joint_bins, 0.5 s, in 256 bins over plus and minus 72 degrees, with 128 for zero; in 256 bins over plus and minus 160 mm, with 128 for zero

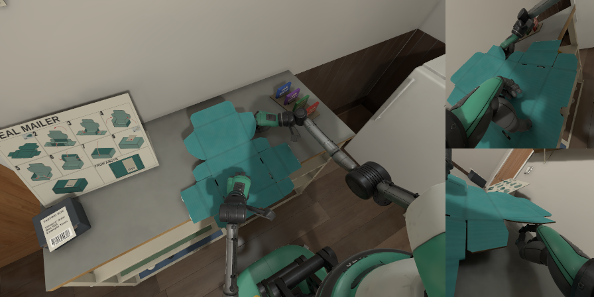R joints 49 11 -10 48 84 -59 -81, 678 -111 806, 30 47 -83, 44 70 56, 0, tips 33 78 94, 29 109 122, 5 41 64, -10 37 59, -22 37 54. L joints 9 18 -20 123 29 -71 -8, 444 58 818, 10 -14 -99, -77 61 -16, 62, tips 15 -7 124, 21 -85 125, 4 -84 124, -12 -86 122, -27 -88 109. Torso joints 232. Base. Camera 222 260 1578, 47 -25 -85, -46 -89 0

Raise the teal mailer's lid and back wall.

129 127 131 125 132 126 123 0 128 128 128 128 129 128 128 128 128 128 128 128 128 128 128 140 125 129 118 137 111 133 168 128 127 128 128 128 128 128 128 128 128 128 128 128 128 128 128 128 128 128
